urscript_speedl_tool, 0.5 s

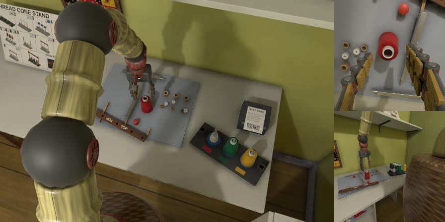R -144 976 630, 0 100 0, -100 0 9, 60. Base. Camera 1931, -4 87 49, 100 4 0

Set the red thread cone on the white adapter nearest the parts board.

speedl(in_tool([0.000, -0.004, 0.064, 0.02, 0.00, 0.00]), a=5)
rq_move(138)
set_base([0.000, 0.000, 0.000])
